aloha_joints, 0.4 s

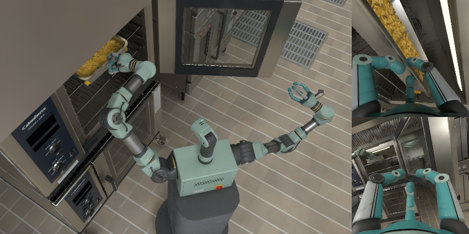R joints 21 54 63 68 -101 123 -135, 361 -614 1283, 71 63 32, 63 -36 -69, 30, tips 0 -23 147, 19 12 147, -20 11 147. L joints 155 31 -126 95 -153 114 50, 562 358 1526, 69 69 -22, 16 16 98, 12, tips 0 -3 145, 17 -10 109, -16 -10 108. Torso joints 428. Camera -584 309 2709, 52 -14 -84, -22 -97 2
[2.704, 0.544, -2.202, 1.656, -2.677, 1.989, 0.866, 0.08, 0.000, -0.003, 0.145, 0.017, -0.010, 0.109, -0.016, -0.010, 0.108, 0.367, 0.937, 1.104, 1.191, -1.759, 2.139, -2.349, 0.21, 0.000, -0.023, 0.147, 0.019, 0.012, 0.147, -0.020, 0.011, 0.147, 0.428]

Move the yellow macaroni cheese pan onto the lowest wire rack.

[2.720, 0.535, -2.216, 1.665, -2.726, 1.975, 0.882, 0.09, 0.000, -0.005, 0.143, 0.017, -0.010, 0.109, -0.016, -0.010, 0.108, 0.368, 0.937, 1.104, 1.193, -1.759, 2.139, -2.347, 0.21, 0.000, -0.023, 0.146, 0.019, 0.012, 0.146, -0.020, 0.011, 0.146, 0.428]
